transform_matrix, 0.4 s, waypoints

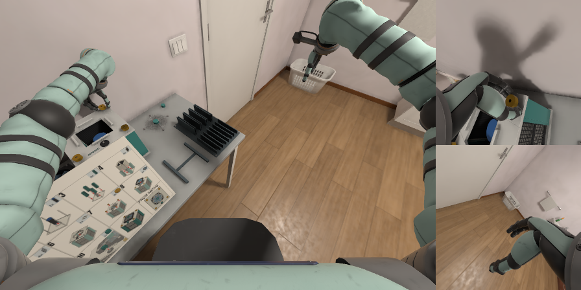R 620 -322 325, -3 0 -100, 84 -54 -3, 69, tips 12 -2 104, 18 80 105, 3 80 105. L 600 491 193, 0 0 -100, 22 -98 0, 34, tips 12 -16 105, 18 -63 105, 3 -63 105. Base. Head 0 52. Camera 102 0 622, 57 0 -82, 0 -100 0
right matrix: 0.541 0.840 -0.033 0.620 0.841 -0.541 0.003 -0.322 -0.016 -0.029 -0.999 0.325; gripper: 0.069; thumb: 0.012 -0.002 0.104; index: 0.018 0.080 0.105; middle: 0.003 0.080 0.105
left matrix: 0.975 0.220 0.001 0.600 0.220 -0.975 -0.003 0.491 0.000 0.003 -1.000 0.193; gripper: 0.034; thumb: 0.012 -0.016 0.105; index: 0.018 -0.063 0.105; middle: 0.003 -0.063 0.105
base: 0.000 0.000 0.000
head: -0.001 0.899

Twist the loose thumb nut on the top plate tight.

right matrix: 0.542 0.840 -0.031 0.621 0.840 -0.542 0.003 -0.321 -0.014 -0.028 -1.000 0.325
left matrix: 0.976 0.219 0.000 0.598 0.219 -0.976 -0.003 0.489 -0.001 0.003 -1.000 0.192; thumb: 0.013 -0.016 0.105; middle: 0.003 -0.062 0.105
head: -0.001 0.897
